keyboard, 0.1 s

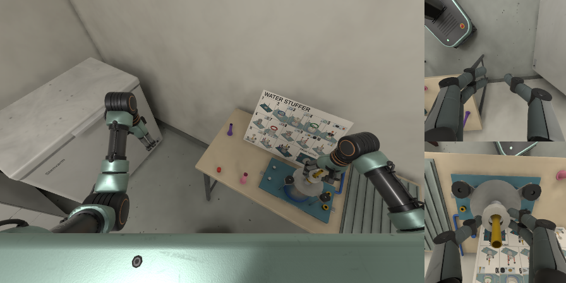R 415 654 255, 0 100 0, -90 0 43, 41, tips 0 -30 145, 12 29 147, -12 28 146. L -285 623 390, 0 100 0, -77 0 63, 30, tips 0 24 146, 12 -23 147, -12 -23 147. Base. Head 0 57. Camera 1654, 0 84 54, 100 0 0

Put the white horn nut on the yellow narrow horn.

R> f3 x14
